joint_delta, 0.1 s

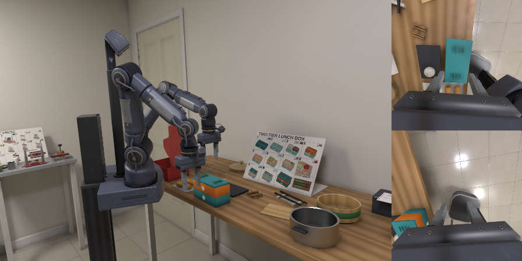R joints 20 -4 -22 123 -21 49 39, 244 -427 183, 0 0 -100, -93 -36 0, 48. L joints -49 56 5 71 -17 71 -9, 395 -183 217, 0 0 -100, -93 -36 0, 60. Torso joints 590. Base. Camera 37 -1415 559, 23 96 -16, 97 -24 -5

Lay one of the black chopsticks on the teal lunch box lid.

R501502499499501499498500 L499502500499500500501500 B505470529
